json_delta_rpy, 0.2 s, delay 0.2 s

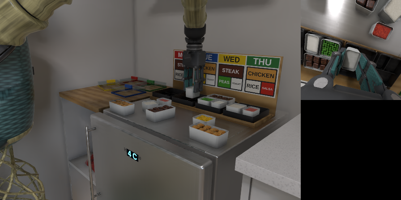R 772 -201 90, 1 0 -100, -17 99 0, 39. Base. Camera 76 -925 315, 53 80 -27, 83 -56 -1

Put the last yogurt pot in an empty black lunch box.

{"arm": {"position": {"x": 0.2, "y": -0.4, "z": -0.8}, "grip": 0.34}}
